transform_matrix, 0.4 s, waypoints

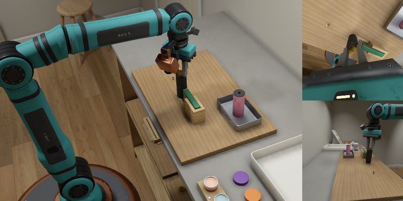R 535 -123 148, 0 0 -100, 37 -93 0, 26. Camera -154 -1069 1033, 38 65 -65, 81 -57 -10
matrix: 0.931 0.366 0.002 0.535 0.366 -0.931 0.001 -0.123 0.002 -0.001 -1.000 0.148; gripper: 0.026

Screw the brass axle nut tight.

matrix: 0.986 0.167 0.001 0.535 0.167 -0.986 0.001 -0.124 0.001 -0.001 -1.000 0.148; gripper: 0.041
